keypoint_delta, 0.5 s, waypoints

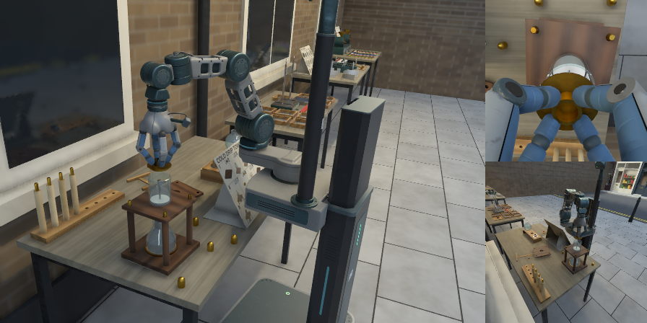R -232 487 1148, 1 100 1, -92 1 -40, 26, tips 0 -21 157, 23 0 157, 0 24 157, -22 0 157. Base. Camera 835, 2 39 92, 100 -6 0

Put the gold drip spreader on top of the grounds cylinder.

R501526497484501491512500503t500508496i488500494m500489495r512500494 B500500500
